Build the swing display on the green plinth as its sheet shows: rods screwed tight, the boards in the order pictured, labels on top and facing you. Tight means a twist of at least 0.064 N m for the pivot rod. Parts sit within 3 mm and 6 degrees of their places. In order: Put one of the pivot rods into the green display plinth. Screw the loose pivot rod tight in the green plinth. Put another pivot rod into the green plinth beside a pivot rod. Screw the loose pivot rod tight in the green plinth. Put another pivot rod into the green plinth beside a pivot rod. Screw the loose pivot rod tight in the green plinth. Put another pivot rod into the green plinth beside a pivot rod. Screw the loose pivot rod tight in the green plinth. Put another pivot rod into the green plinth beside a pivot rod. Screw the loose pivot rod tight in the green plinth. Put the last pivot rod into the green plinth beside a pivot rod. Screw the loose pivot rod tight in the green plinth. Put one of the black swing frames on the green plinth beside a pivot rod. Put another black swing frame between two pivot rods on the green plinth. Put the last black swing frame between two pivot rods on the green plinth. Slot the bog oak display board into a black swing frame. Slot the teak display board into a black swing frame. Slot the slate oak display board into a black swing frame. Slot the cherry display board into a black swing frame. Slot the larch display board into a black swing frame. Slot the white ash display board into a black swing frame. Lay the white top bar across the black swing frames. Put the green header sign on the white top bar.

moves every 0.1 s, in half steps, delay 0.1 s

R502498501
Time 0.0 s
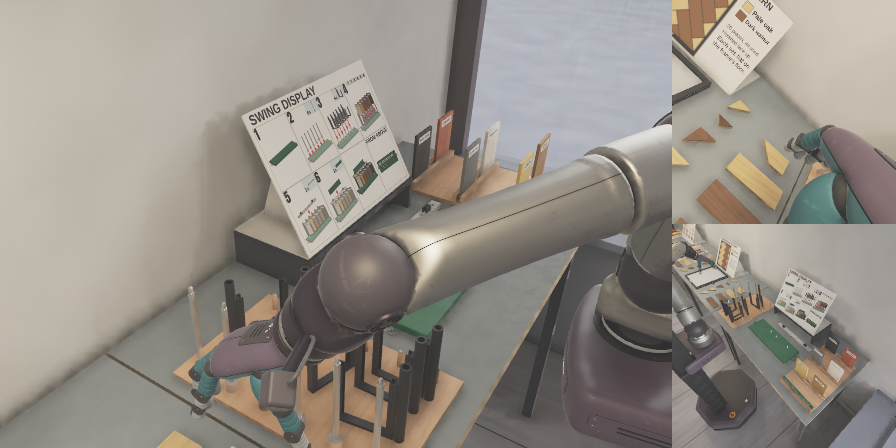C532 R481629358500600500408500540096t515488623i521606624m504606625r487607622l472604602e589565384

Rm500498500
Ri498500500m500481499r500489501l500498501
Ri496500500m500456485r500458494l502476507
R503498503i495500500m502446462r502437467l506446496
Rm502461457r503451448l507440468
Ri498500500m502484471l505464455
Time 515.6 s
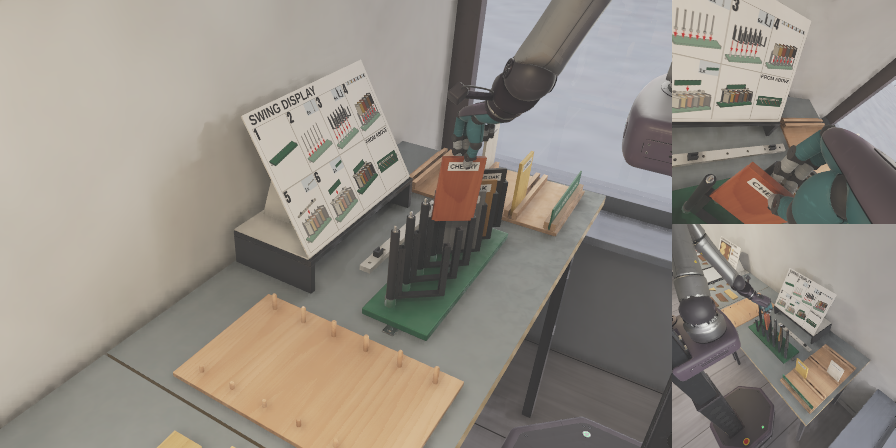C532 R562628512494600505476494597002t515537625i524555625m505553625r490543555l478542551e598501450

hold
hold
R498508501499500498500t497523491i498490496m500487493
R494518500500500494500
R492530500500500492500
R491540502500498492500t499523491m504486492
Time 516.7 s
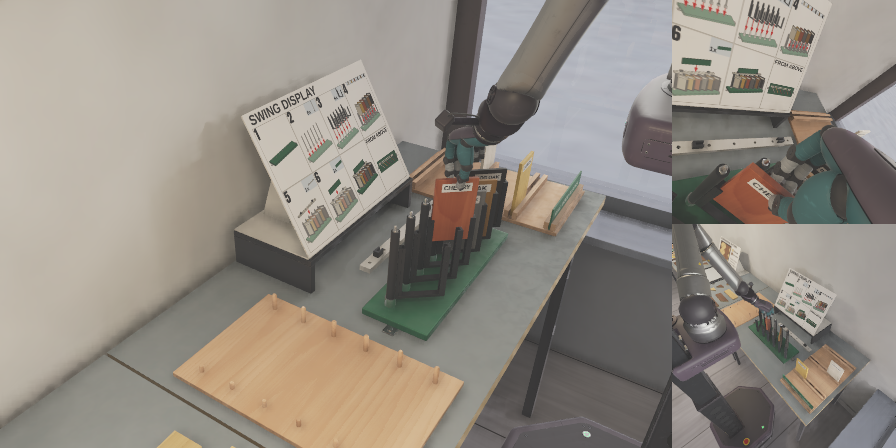C532 R560643513499600503474497596002t514536625i524555625m502552625r490543555l478542551e588519443

R503556503i497490496m504486491e498604430
R506542502
R504530501
R504518501i498489496m501488493
hold
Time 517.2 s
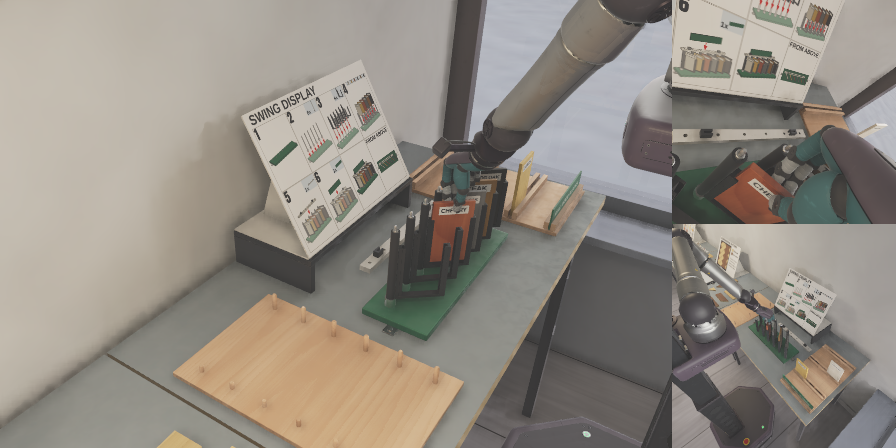C532 R560653513499600502473498596002t514536625i523555625m505553625r490543555l478542551e588536431

Rm499489494
Rm496491495
hold
Rm497489494
Rt500512496i500495498m500494497
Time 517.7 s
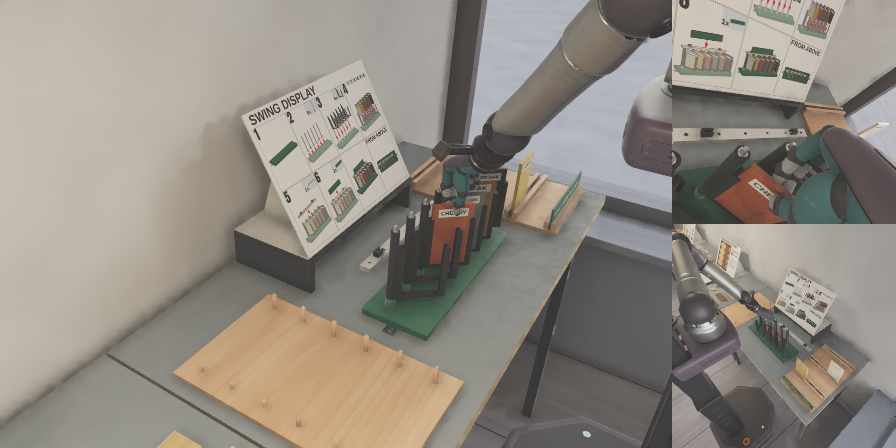C532 R560654513498600502473498596003t513536625i523555626m506553625r490543555l478542551e588537431

Rt501500500i500499500m502499500
Rt501498500i500502500m502502500
Rt500496500i500504500m501504500
Rt500494500i500507500m501509500r500499502l500499501
Rt500496500i500506500m500508500r500496504l501497503
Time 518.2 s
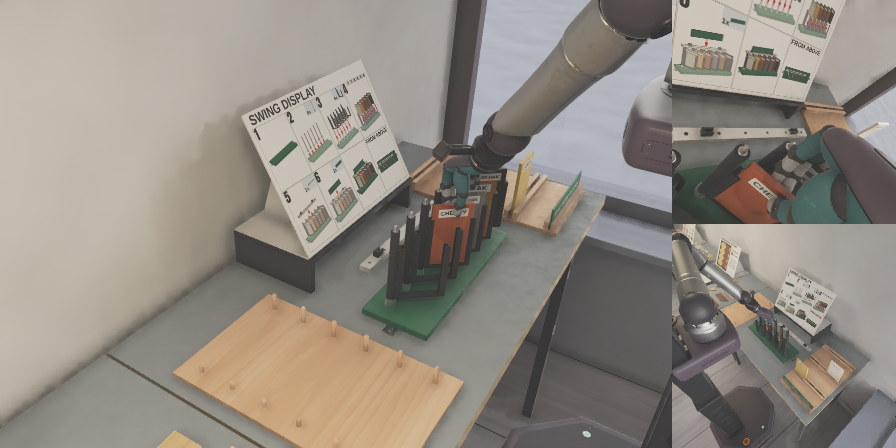C532 R560654513499600502473498596012t514532625i523560626m508558625r490543556l478542551e588537431

Rt501499500i500503500m499504500r500499505l500498504
Rt501501499r500499503l500500505
Rr500501505l501499505
Rl501499504
Ri501500500
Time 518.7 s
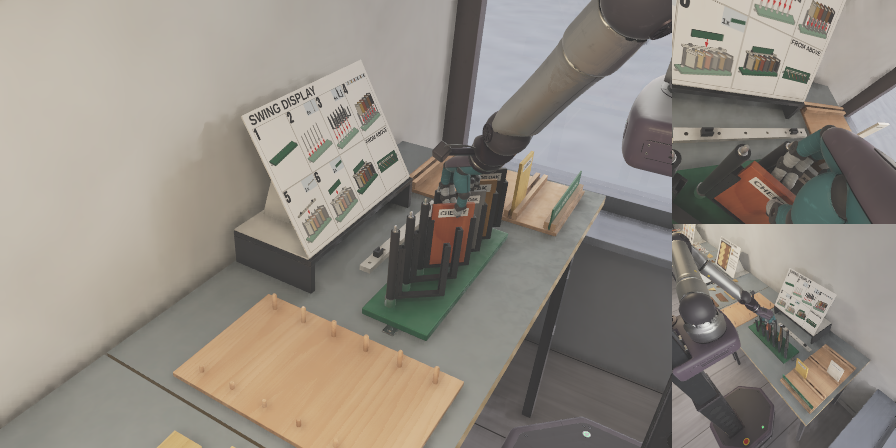C532 R560654513499600502473498596017t515531624i523563626m507562625r490541563l479539558e588537431

Rr500500502l500500501
hold
Rr500499501
R504498501r500499501
R504486501
R505470504e491442537
R514444517e500426534
R528426533500500500500t500498500i500502499m500503500e517440513
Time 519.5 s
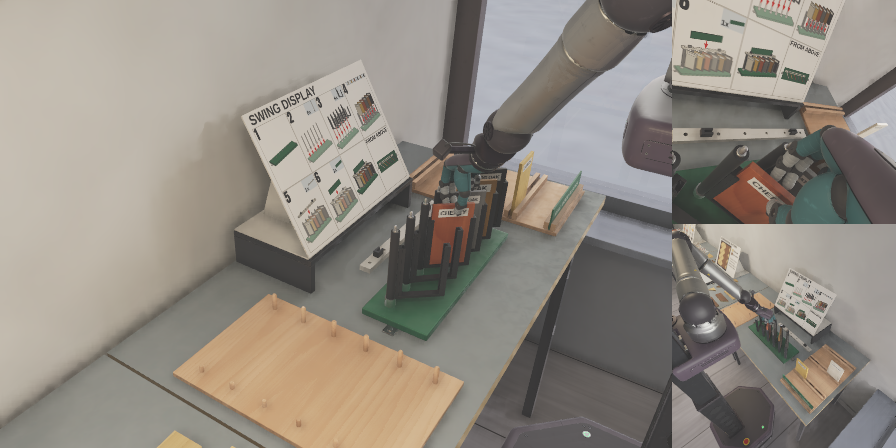C532 R560651513499600502473498596017t515531624i524563626m507562625r490540566l479539559e588531434

R551428561501498498500e533526451
R566438580504496499500i500502500e532596426
R564434586514500496500e520570447
R558424580525510493500e501464519
R546428564528516490500e484350604
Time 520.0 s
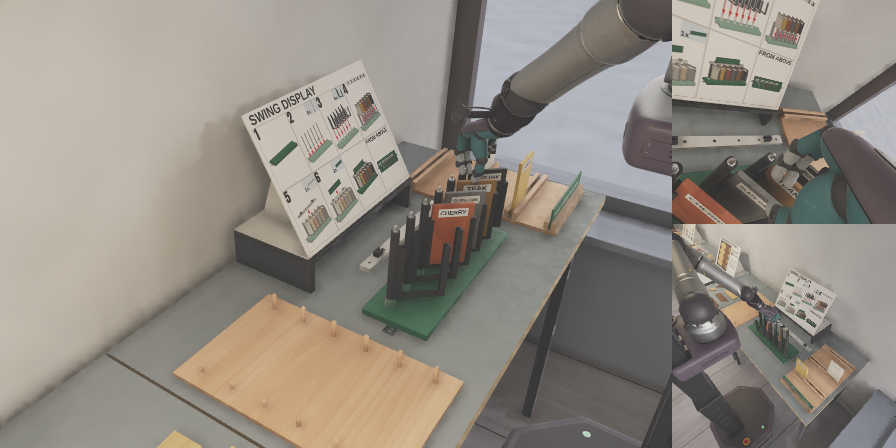C532 R570638526501600506473494596021t515529624i524565625m507565625r490540566l479539559e593536427

R531440551526516491500e482312651
R518448539523514494500e492334652
R517450534523516494500e504384620
R528442546526518491500e510424584
R541436558529520488500e509456553
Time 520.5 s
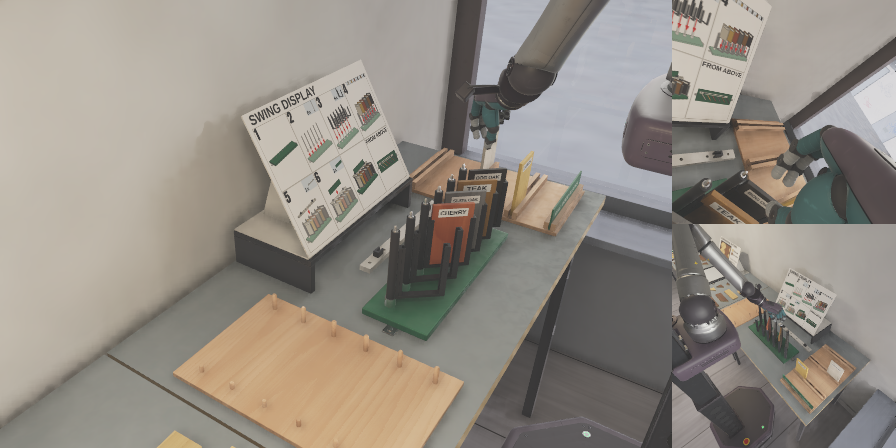C532 R576625536508597523483479596021t515529624i524565625m507565625r490540566l479539559e591507452

R548448564524512488500e501488519
R546468562515500492500e488522484
R542486554507490496500e479552458
R542494548504486499500e472552467
R540500541500484500500
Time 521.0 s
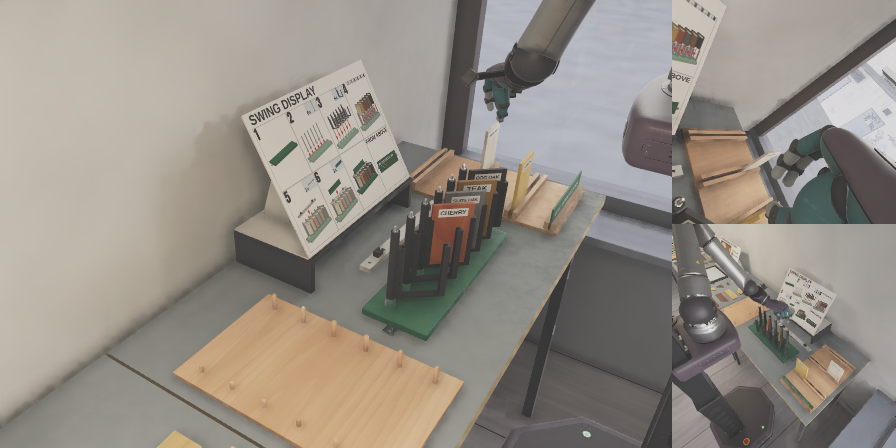C532 R585617549514593535484468593021t515529624i524565625m507565625r490540566l479539559e589510451

R536510534496482501500
R529516528493480502500e481458613
R524522524491476503500e487454634
R524526526488470505500e491460656
R527534527484462506500e496470682
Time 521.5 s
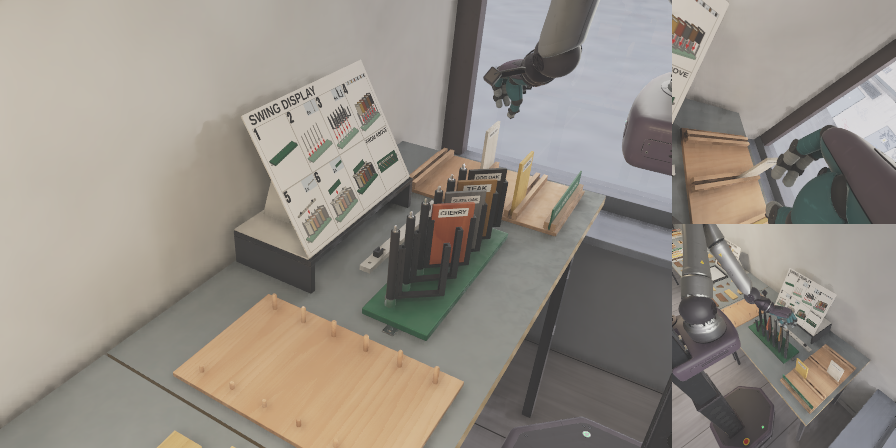C532 R591620555510594534472470591021t515529624i524565625m507565625r490540566l479539559e585504472

R529540529479456506500e503482699
R531544528477454506500e515496703
R529546528475454505500e523508688
R530546526476454503500e531520670
R529546528477454501500e535528650
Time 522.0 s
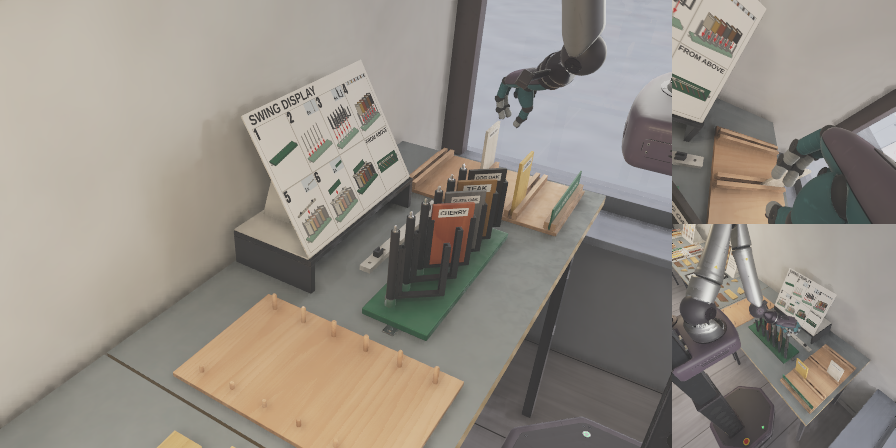C532 R596629561499598522447481583021t515529624i524565625m507565625r490540566l479539559e587504510

R531546528477452499500e537532634
R532544533480452498500
R537544538482452497500
R549542554487460496500
R564538573490470497500
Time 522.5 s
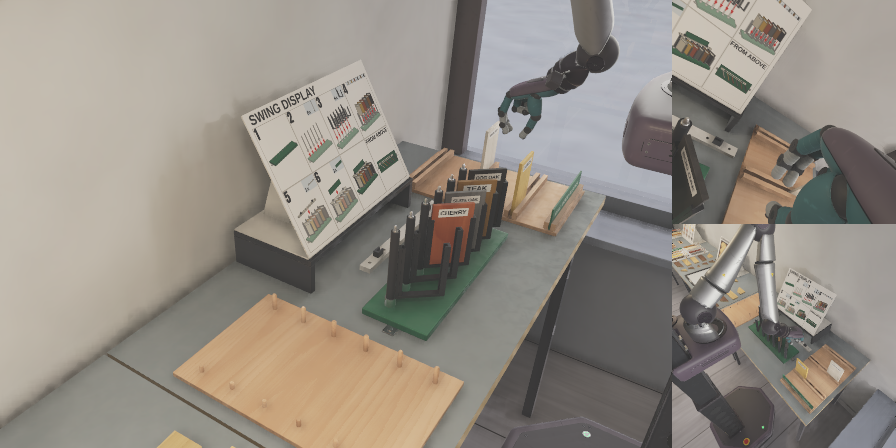C532 R602638567495600506422493563021t515529624i524565625m507565625r490540566l479539559e595511534

R573544584
R570554581
R551558559
R528552531500498500500
R511534512e498540522
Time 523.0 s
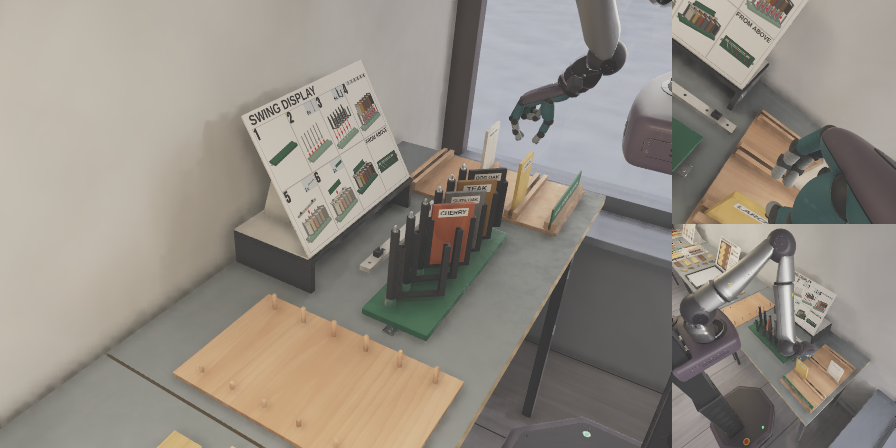C532 R614648582496600502417496555021t515529624i524565625m507565625r490540566l479539559e602523551

hold
hold
hold
hold
hold
R501500496
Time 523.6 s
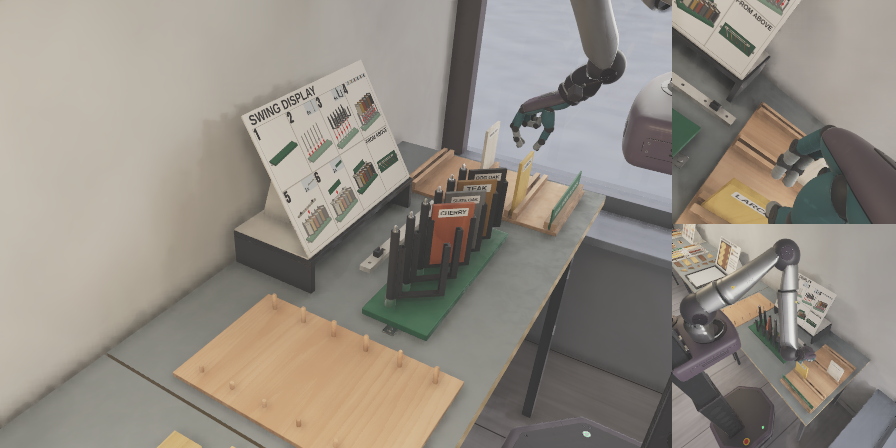C532 R615652582496600502416496554021t515529624i524565625m507565625r490540566l479539559e601526552

hold
hold
R501500496
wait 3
R502508499
R503520497
R503536497
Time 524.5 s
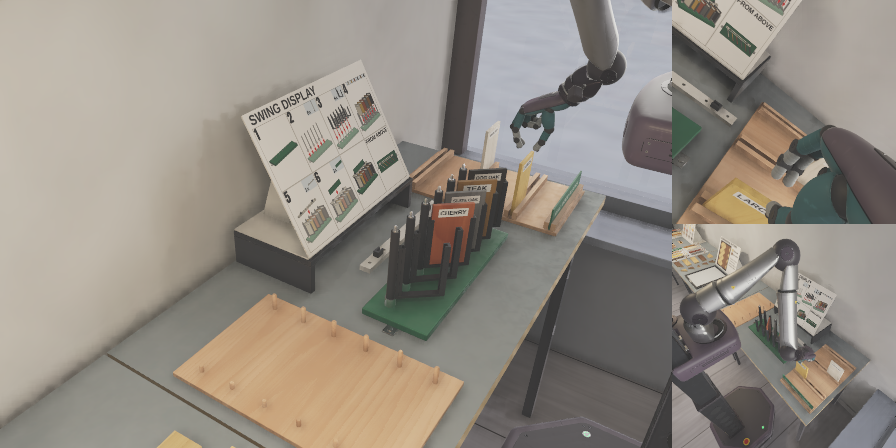C532 R615652582496600502416496554021t515529624i524565625m507565625r490540566l479539559e601527552

R503546497
R502544499
R502536499
R501522498
R501510498
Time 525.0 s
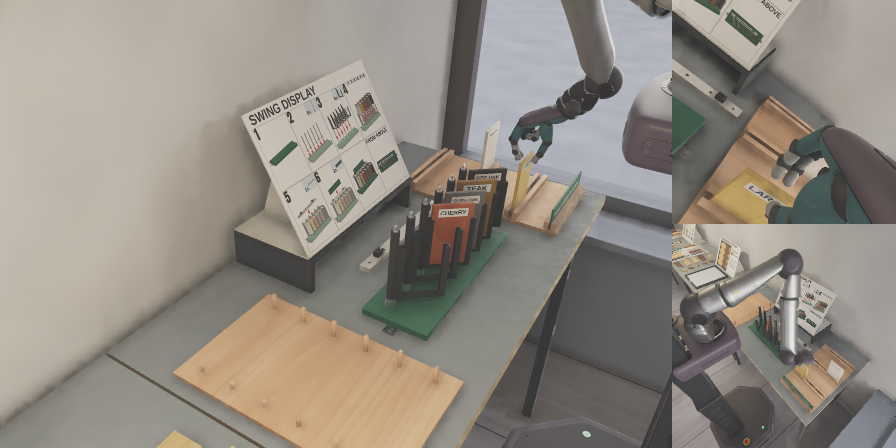C532 R615661582496600502416496554021t515529624i524565625m507565625r490540566l479539559e601535555

hold
Rt500505500i500495500m500495500
hold
Ri500495500m500495500
Rt500503500i500495500m500495500
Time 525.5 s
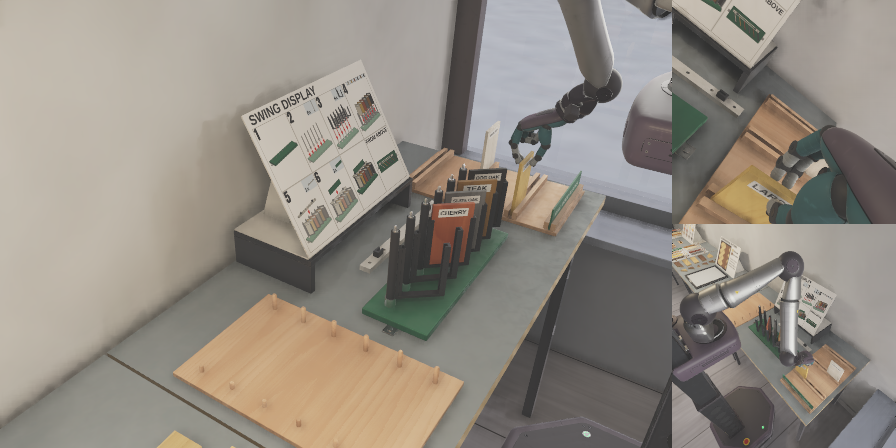C532 R615662582496600502416496554013t515533624i524561625m507561625r490540566l479539559e601535556

Rt500503500i500495500m500495500
Rt500503500i500494500m500495500
Rt500504500i500494500m500495500
Rt500501500i499499500m500499500
Rt501510497i498496498m499497498r500500499l500500499
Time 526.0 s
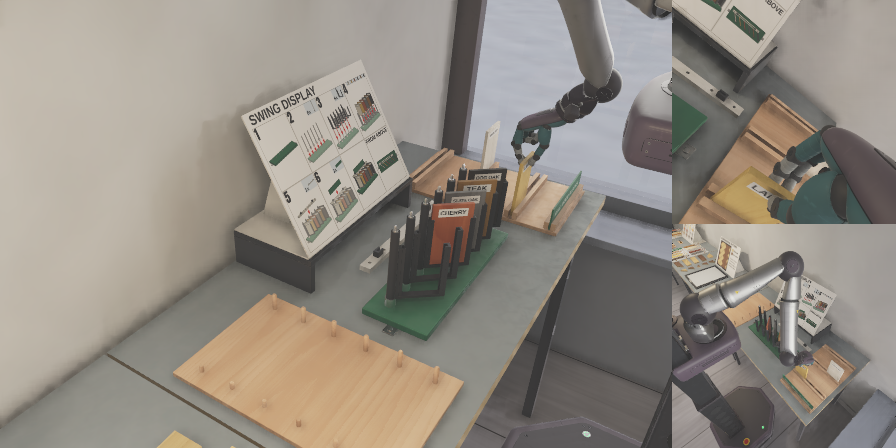C532 R615661582496600502416496554005t515535625i525554626m507555626r490540566l479539559e601535556

Rt502519493i498492496m499493496r500500497l501500497
Rt503523490i498489495m499490494
Rt503521491r500500497l501501497
Rt503522491i497488495m499489494r500500497
Rm499489495r500500497l500500498
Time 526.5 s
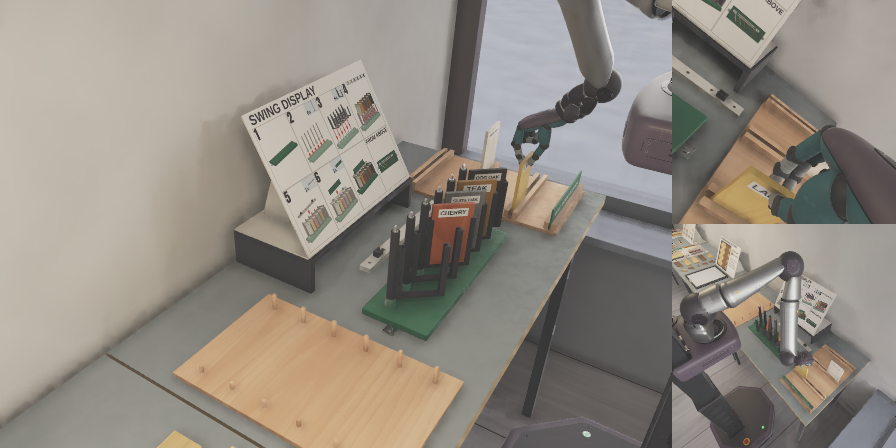C532 R615662582496600502416496554002t515537624i524554625m507555625r490540562l479540555e601535556

Rr500500497l500500498
hold
Rr500501497l500501498
R502492499
R502480499
R502456499r499501499l500501499
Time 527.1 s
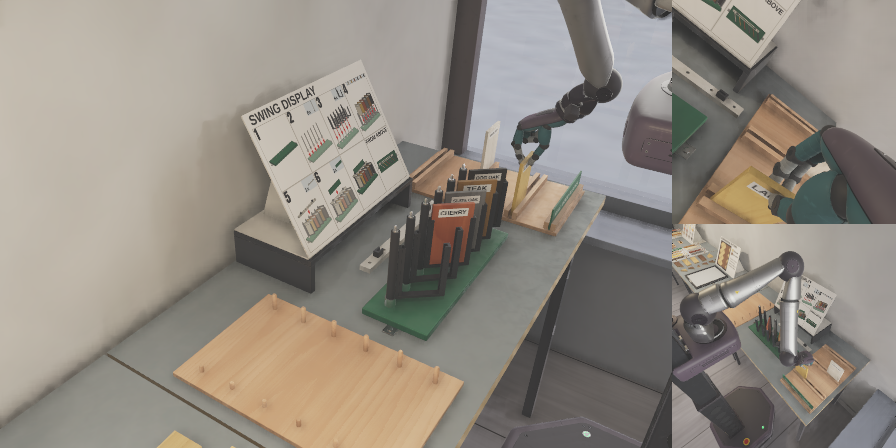C532 R615661582496600502416496554002t515537624i525554625m507554625r491541557l479541552e601534555

R501426498
R496398493e500406450
R492378485r500501499
R485372473
R475372459
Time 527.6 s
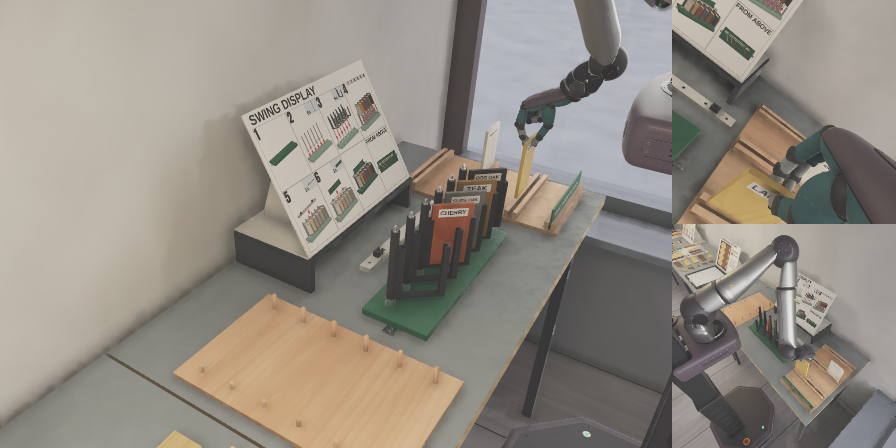C532 R614644581496600502416495554002t515537624i525554625m507554625r490542556l478541551e602516545

R465380444500500500500
R452392429
R444402423501508498500
R434410422499520498500e540394345
R427410428495530496500
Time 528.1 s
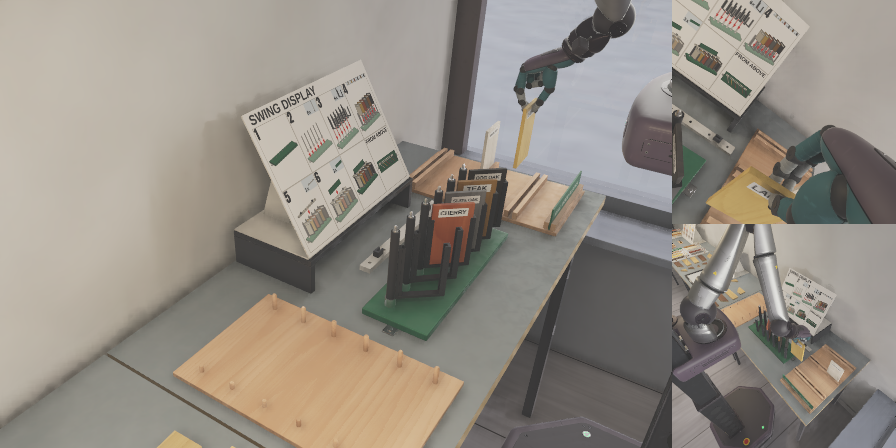C532 R605621569497600503417495556002t515537624i525554625m507554625r490542556l478541551e607491519

R421408435493538494500
R426414447493536494500
R436428456493532494500
R448444466493526496500
R453452469495522496500
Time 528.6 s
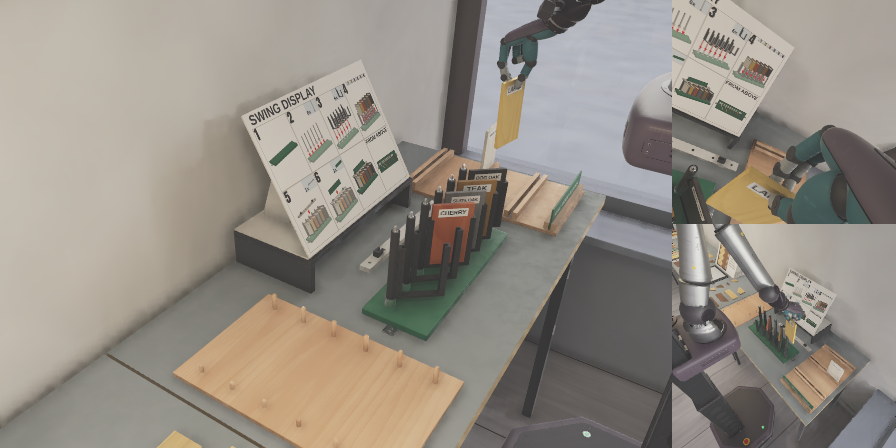C532 R590604557500600499433501574002t515537624i525554625m507554625r490542556l478541551e626476495

R446454459497524497500
R436456435497530497500e556488475
R433470409498534499500e532494470
R440490394499534502500
R453516386505534506500
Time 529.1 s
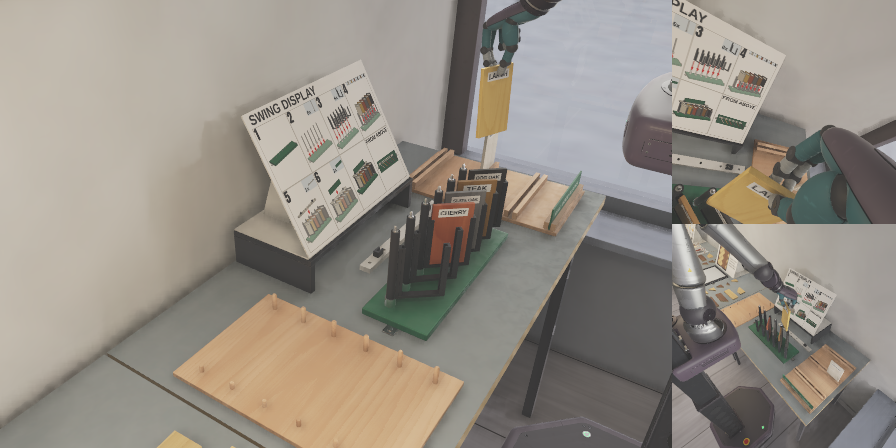C532 R578596545502600496449504586002t515537624i525554625m507554625r490542556l478541551e636474490

R464538383508534509500
R473552381509536511500
R473552381509540511500
R466544383508538509500
R451528385505528506500
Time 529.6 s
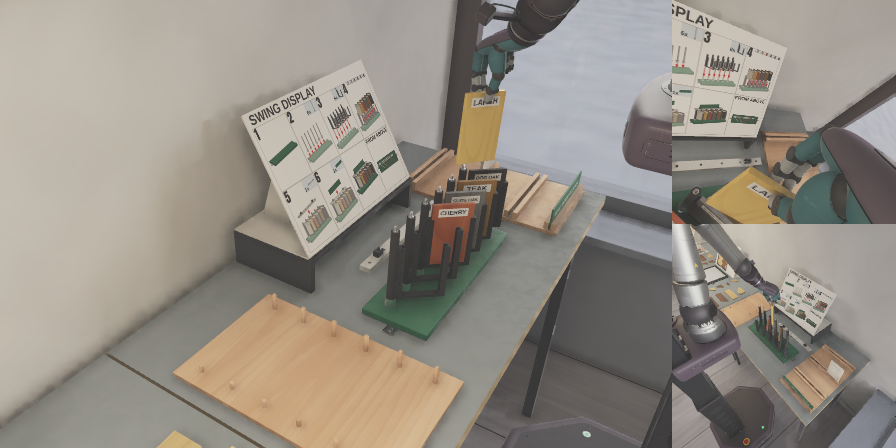C532 R570604521495600502472497596002t515537624i525554625m507554625r490542556l478541551e623478481

R442524393501516502500e440530449
R444534408e438534450
R454552432
R464564460
R472566481
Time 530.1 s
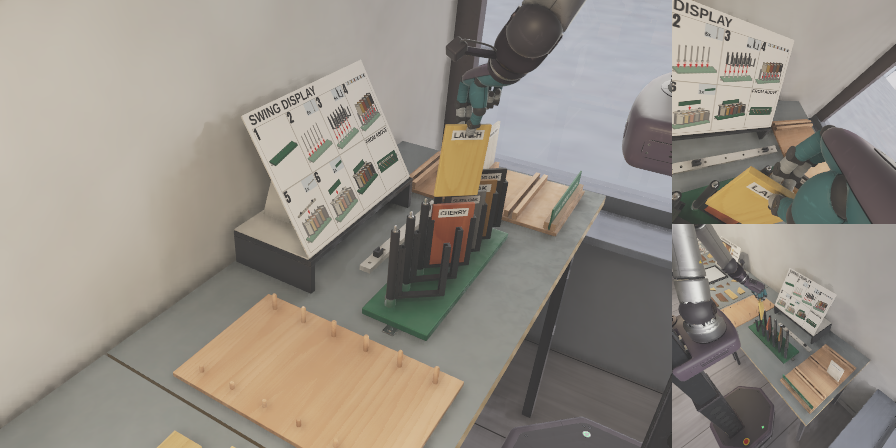C532 R558612502494600505482494598002t515537624i525554625m507555625r490542556l478541551e609485471

R479558494
R484546497
R488534498
R492524498
R496514499
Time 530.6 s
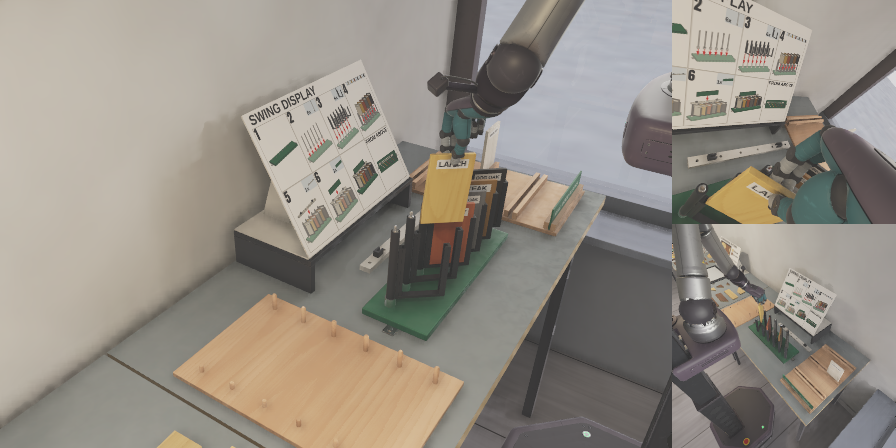C532 R554623500494600504482495598002t515537624i525554625m507555625r490542556l478541551e600492466

R500506500
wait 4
R504498501
R503498503
hold
hold
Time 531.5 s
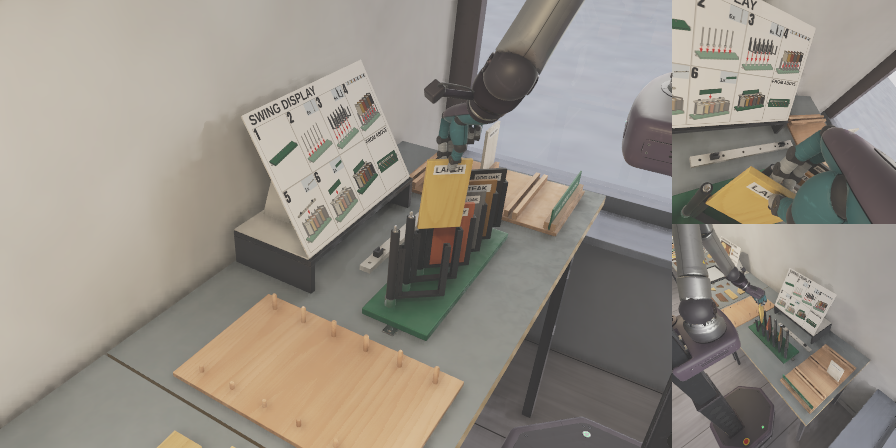C532 R553624500494600504482495598002t515537624i525554625m507555625r490542556l478541551e599493466

R504498501
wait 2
R503502505499504502500
R504504507498508501500
R504504507
R503502505
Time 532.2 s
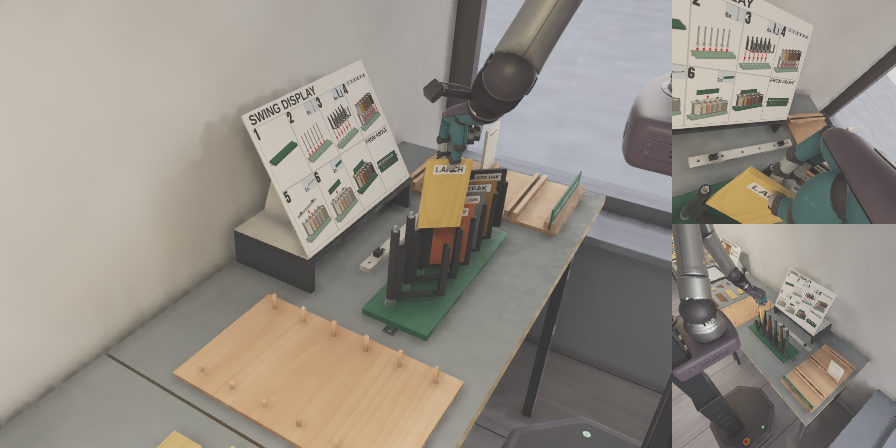C532 R553625501494600504485496599002t515537624i525554625m507555625r490542556l478541551e598493466

hold
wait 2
R504502501
R505504504
hold
hold
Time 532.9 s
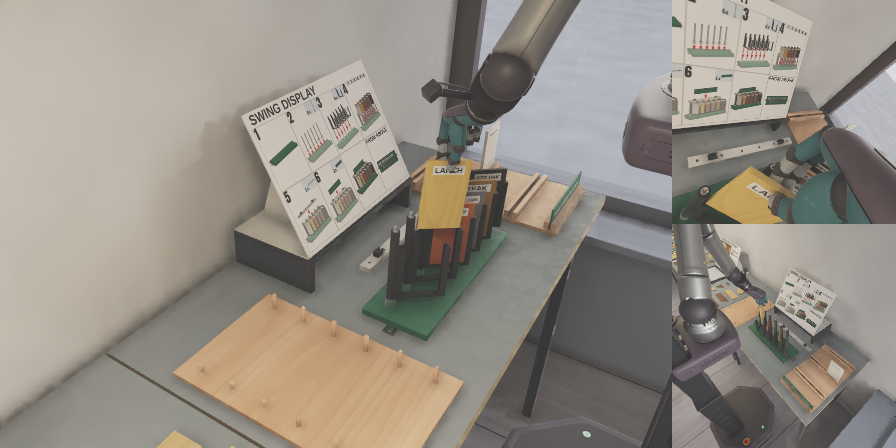C532 R553625501494600503485496599002t515537624i525554625m507555625r490542556l478541551e597494466

hold
Ri497489496m498488494
hold
hold
R502500501
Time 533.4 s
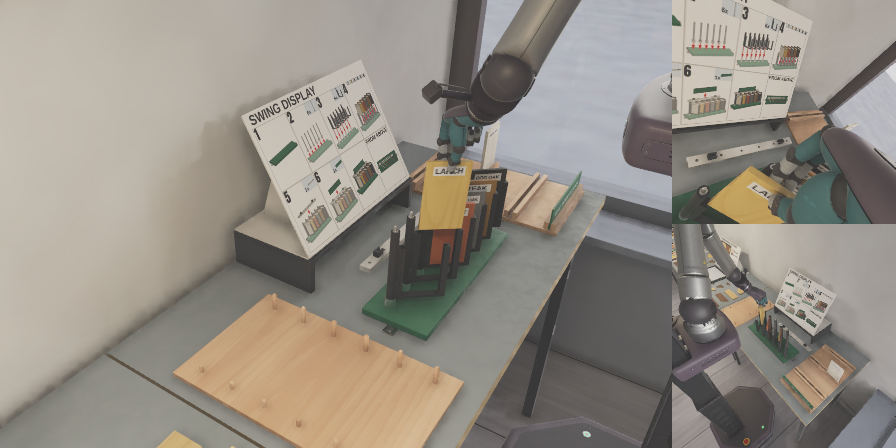C532 R553625502494600503485496599002t515537624i525554626m505554625r490542556l478541551e597494466

R502502501
R503506503
R506506502
R508508502
R508508500
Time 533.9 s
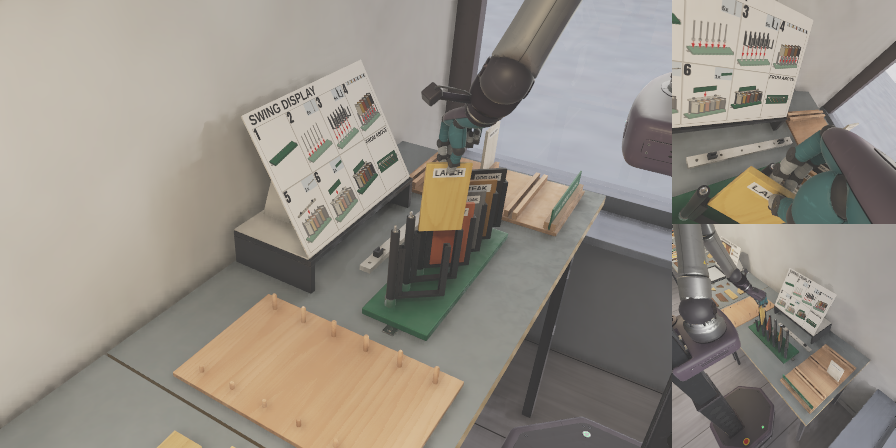C532 R553627502494600503485496599002t515537624i525554626m505554625r490542556l478541551e597495466

R506508502
R504498501
hold
hold
hold
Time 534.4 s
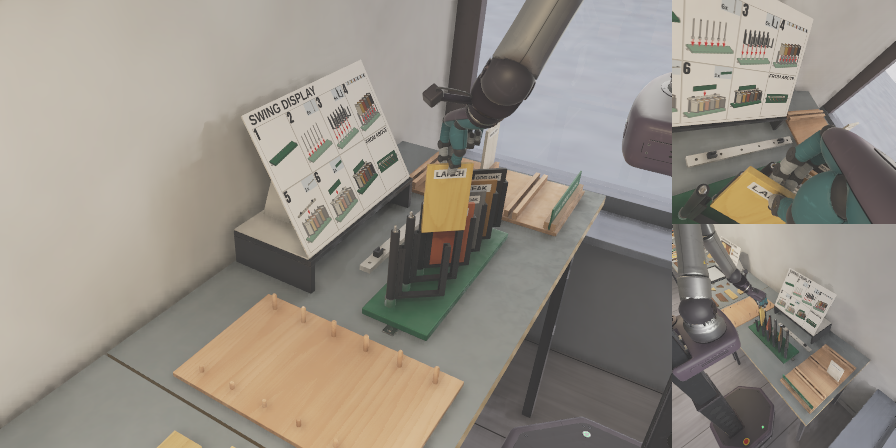C532 R554627502494600503485496599002t515537624i525554626m505554625r490542556l478541551e596495466

hold
hold
R504490501
R504484501
R504484501
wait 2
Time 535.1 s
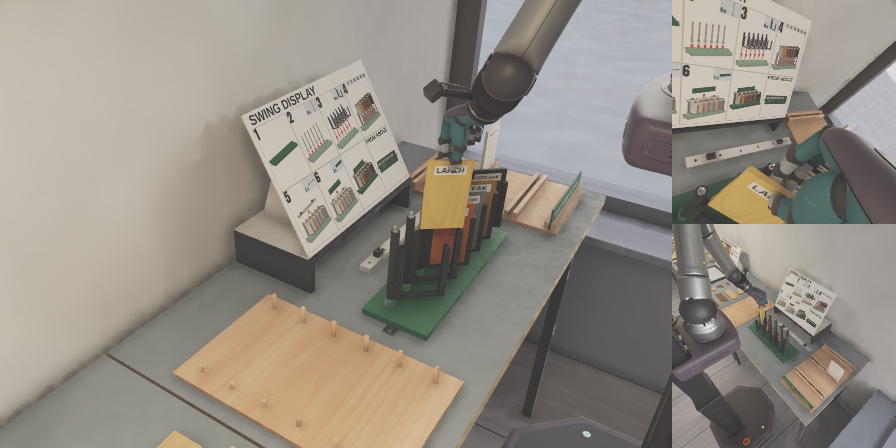C532 R554625502494600503485496599002t515537624i525554626m505554625r490542556l478541551e598494466

hold
R498498499502498501500t502522491i496488495m500489494
R494500500502496501500
R494500500
hold
hold
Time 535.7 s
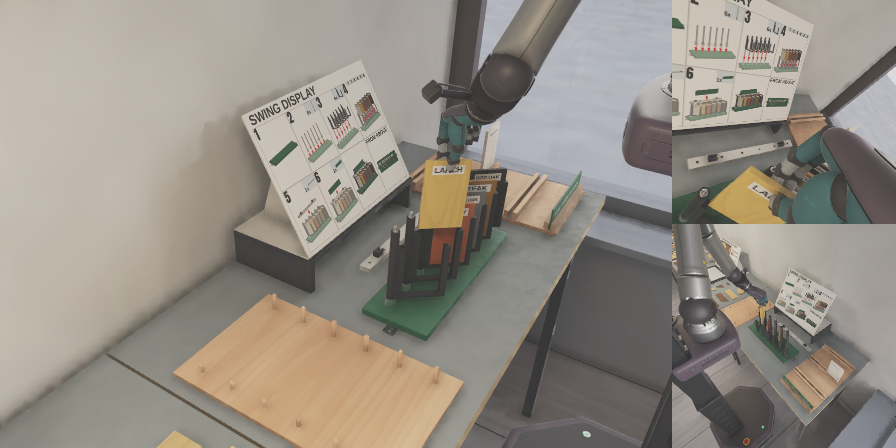C532 R553625502494600504483495598002t514537624i523554626m506554625r490542556l478541551e597494466

R502498501
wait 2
R502500501
R502504501
R502506501
R504508499
R504508499
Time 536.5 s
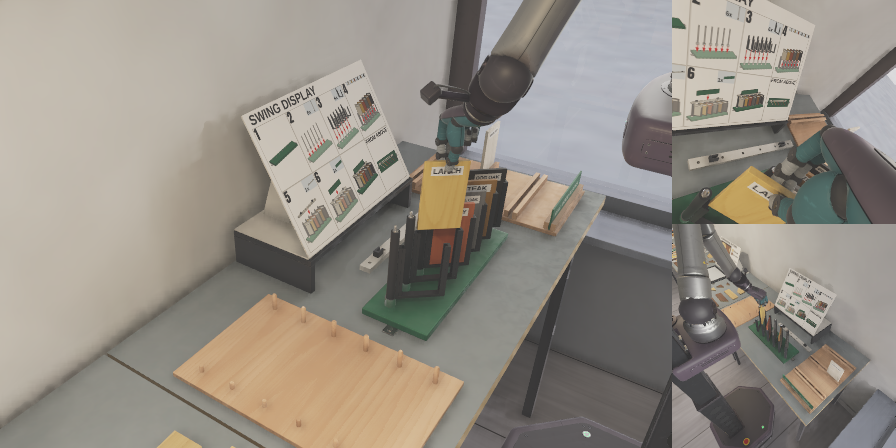C532 R552626502494600504483495598002t514537624i523554626m506554625r490542556l478541551e597495465

R506510500
R508510502
R506510502
hold
R504504501
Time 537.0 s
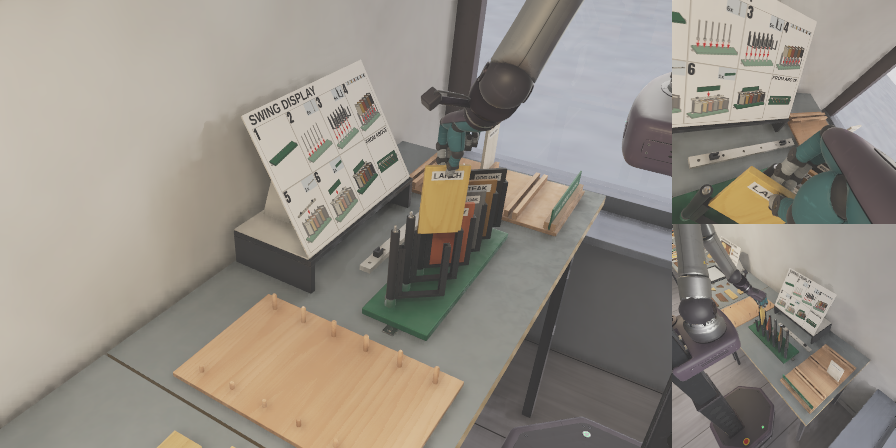C532 R553628502494600504483495598002t514537624i523554626m506554625r490542556l478541551e595497464

hold
hold
hold
R498506499499500496500
R494516498500500494500
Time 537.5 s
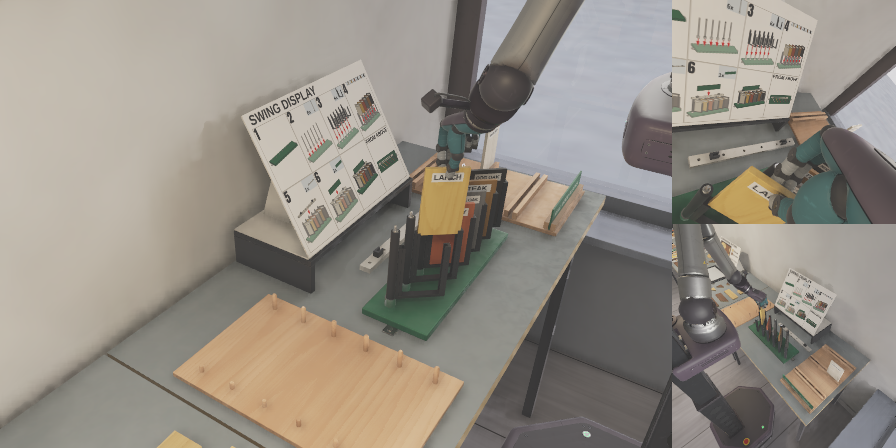C532 R553629502494600504483495598002t514537624i523554626m506554625r490542556l478541551e595497464

R492530498500500492500
R492540498502500492500
R497556495503500497500
R501568496t502521492
R506578495503502503500
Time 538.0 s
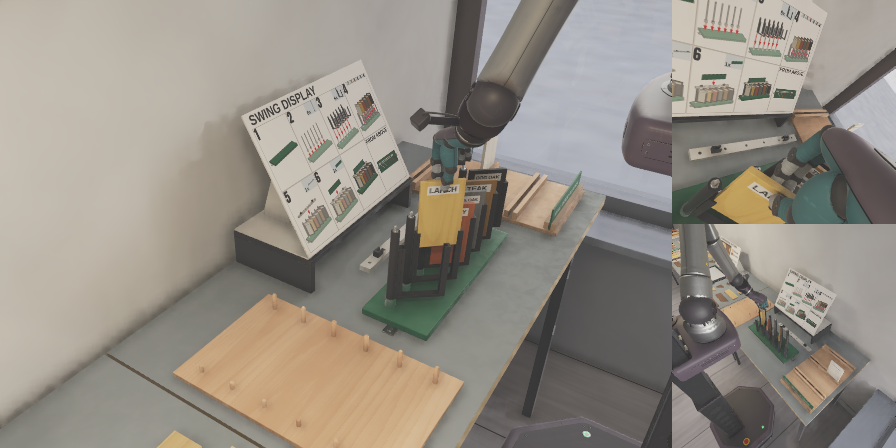C532 R551638501498600505483494598002t514537624i523554626m506554625r490542556l478541551e588505462

R507578496e460574459
R507570498e467568465
R504556499e474556476
R504542501499500502500e482542482
R504530499e487530488
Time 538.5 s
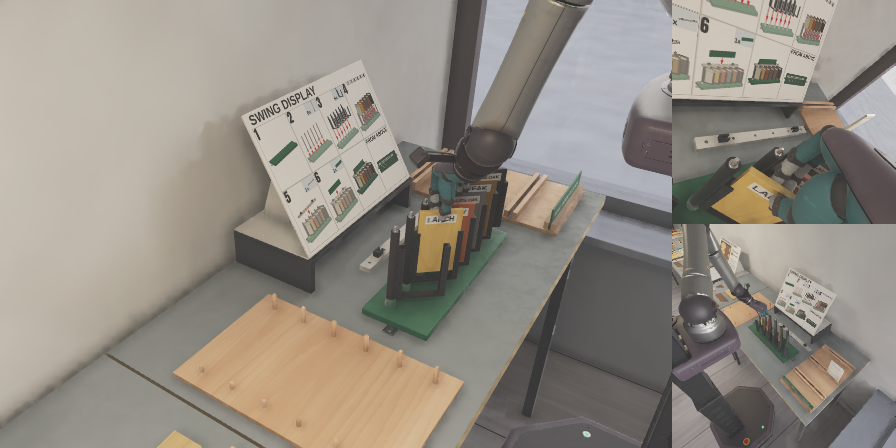C532 R552652501497600506484493599002t514536624i523554626m506554625r490542556l478541551e581518455

R504518499
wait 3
Rt500511497i499494498m500495498
Rt499500500i500499500m500499500
Rt500498500i500502500m500502500
Rt500496500i500504500m500504500
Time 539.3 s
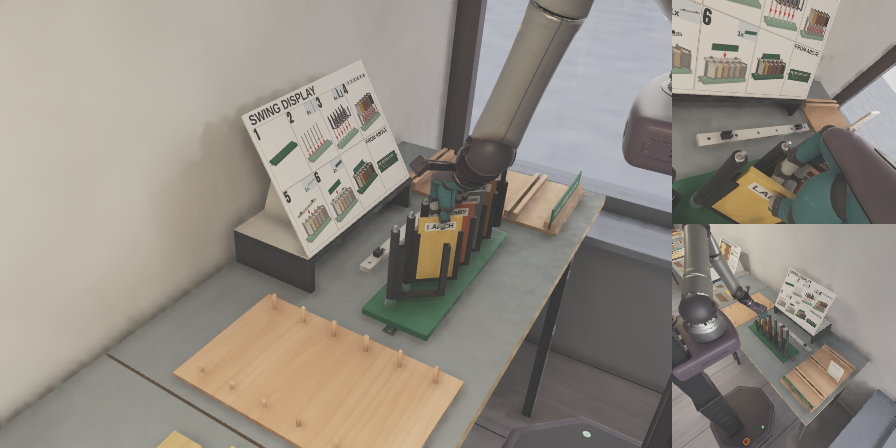C532 R552654501497600506484493599005t514535624i523555626m506555626r490542556l478541551e580520454

Rt501495500i500509500m500508500r500499502l500499502
Ri500507500r500497503l500499504
Rt501499500i501504500m500504500r500499506l500499503
Rm500501500r500499504l501499505
Rt500501500i501499500
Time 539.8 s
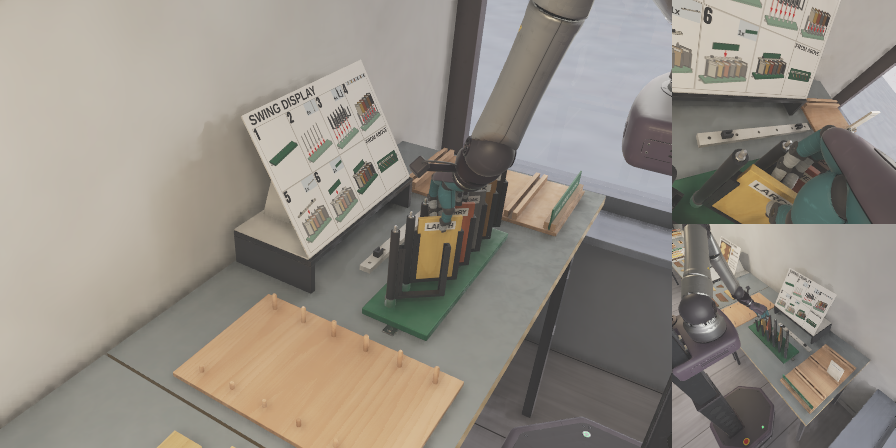C532 R552654500497600506484493599017t515530624i523563626m506563625r490540561l478540555e580521454

Rt500501500r500500502l501499504
Rr500500502l500500502
Rr500500502l500500501
Rr500500502
Rr500500502
R502496501
R502486501
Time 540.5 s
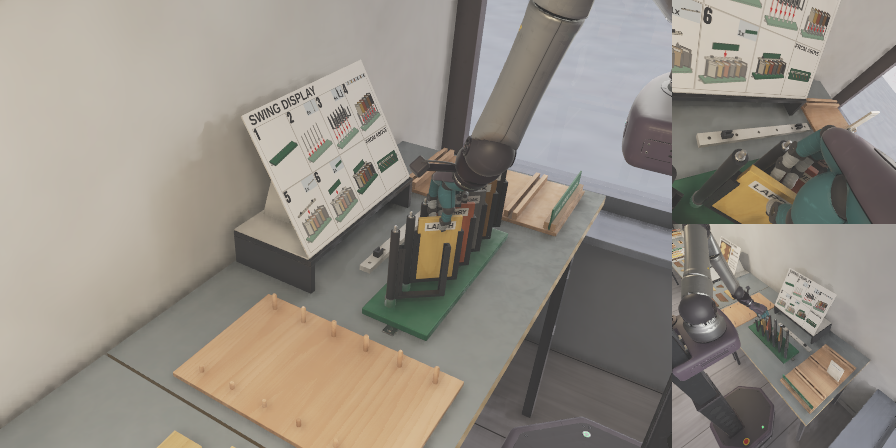C532 R552654500497600506484493599016t515531624i524562626m506563625r490540566l479539559e580520454

R503470503
R510444516
R517426534
R529428569
R539442599t500498500i500503500m500502500e519454535
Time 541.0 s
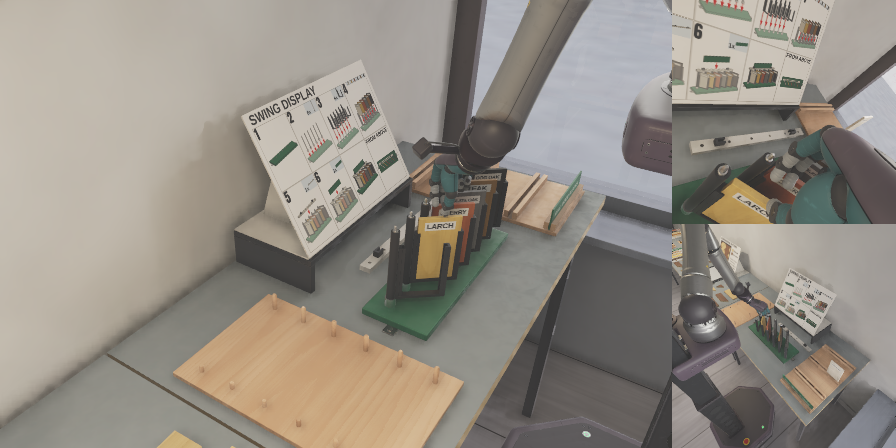C532 R553644505497600506484493599016t515531624i524562626m506563625r490540566l479539559e585511458

R541458623495496496500e505468545
R534466629487494494500t500498500e499472566
R520470623478498491500e500460613
R505470610472504488500e510448664
R491470600469512486500e527442702
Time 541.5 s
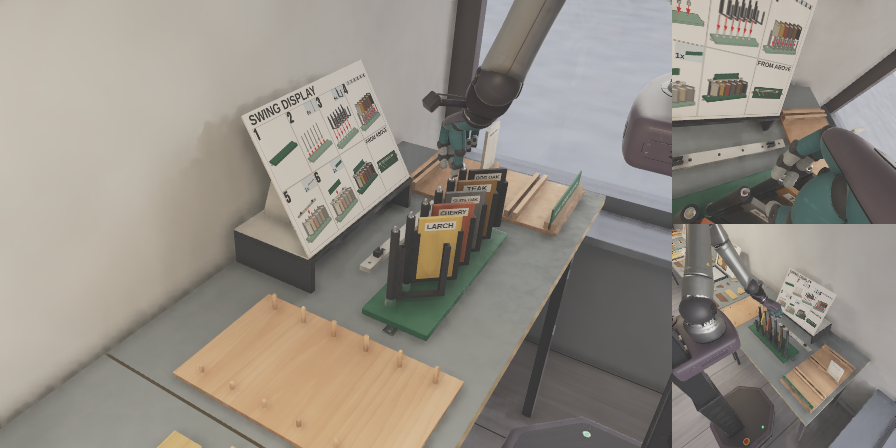C532 R559637528501600496483504598021t515529624i524565626m506565625r490540566l479539559e585503475

R483468593466514488500e544452709
R482468595464516487500e554470696
R486468602462516489500e563488686
R493468615462516489500
R502472628463512491500
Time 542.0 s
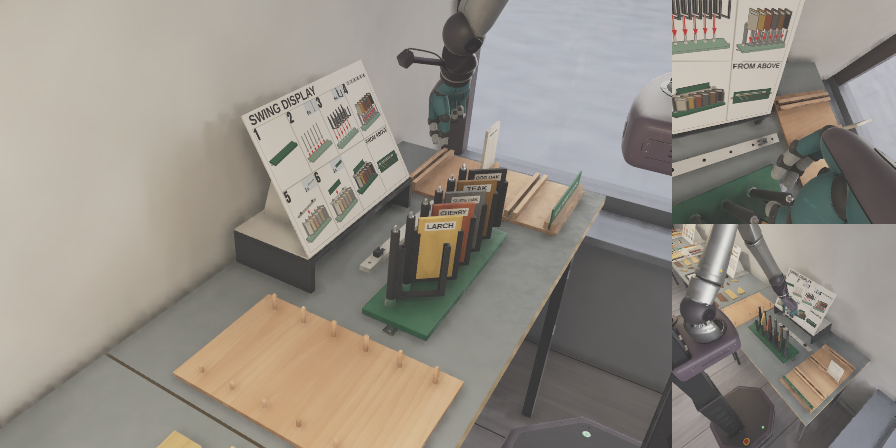C532 R556631548508595471496529596021t515529624i524565626m506565625r490540566l479539559e596497514

R513478639467506492500
R529484642477498493500
R542492638487488496500
R556498627500476500500
R565506618509466505500
